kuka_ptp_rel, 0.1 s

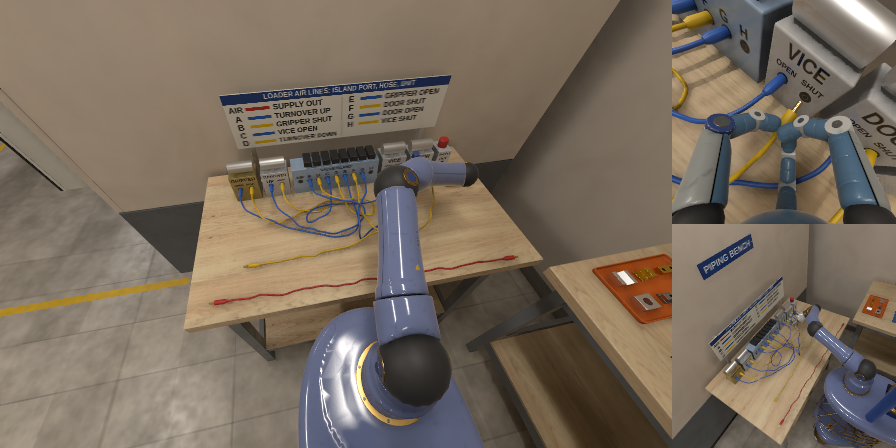R joints 8 75 -60 75 -61 -85 167, 681 -266 60, 72 37 -59, 34 -93 -17, 1, tips 0 -12 135, 0 1 125, -7 11 135. Torso joints 541. Base. Head -12 52. Camera 14 135 709, 60 -13 -79, -21 -98 0

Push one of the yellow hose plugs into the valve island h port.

PTP_REL {A1 -0.06, A2 -0.08, A3 0.00, A4 0.25, A5 -0.02, A6 -0.08, A7 -0.15}
GRIP(0.5)
SET_index({index_x 1.6, index_y 1.3, index_z 0.1})
SET_middle({middle_x -1.0, middle_y 0.5, middle_z 0.4})
